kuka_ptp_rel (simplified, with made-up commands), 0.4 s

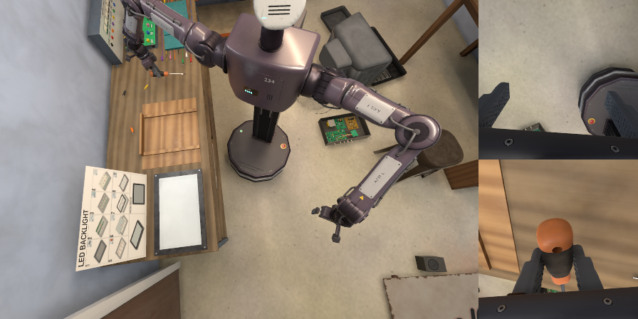R joints 15 114 -110 79 6 52 -42, 12 -656 873, 5 31 -95, -78 -58 -24, 32. L joints -49 121 14 95 -49 17 119, 439 455 897, 0 0 -100, 0 -100 0, 110. Torso joints 762. Base. Camera 605 134 1903, -26 -14 -96, -38 93 -3

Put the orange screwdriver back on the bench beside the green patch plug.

R: PTP_REL {A1 -8.45, A2 -8.00, A3 4.53, A4 -7.15, A5 -10.47, A6 3.28, A7 3.18}
R: GRIP(0.0)
